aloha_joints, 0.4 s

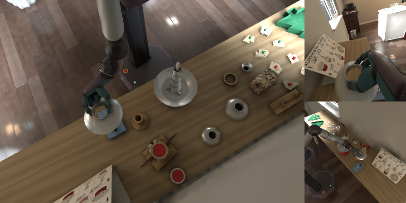R joints 48 43 12 93 73 -35 5, 521 -488 1149, 65 -36 -67, -48 -88 0, 33, tips 15 13 124, 16 78 125, 6 45 62, -10 42 56, -22 42 51. Torso joints 852. Base. Camera 812 -409 1776, -30 15 -94, 60 80 -7
[0.843, 0.749, 0.204, 1.622, 1.268, -0.609, 0.090, 0.34, 0.015, 0.013, 0.124, 0.016, 0.078, 0.125, 0.006, 0.045, 0.062, -0.010, 0.042, 0.056, -0.022, 0.042, 0.051, 0.852, 0.000, 0.000, 0.000]

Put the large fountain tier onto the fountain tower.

[0.700, 0.544, 0.294, 1.748, 1.575, -0.835, -0.031, 0.19, 0.017, 0.036, 0.120, 0.018, 0.055, 0.120, 0.006, 0.045, 0.062, -0.010, 0.042, 0.056, -0.022, 0.042, 0.051, 0.852, 0.000, 0.000, 0.000]
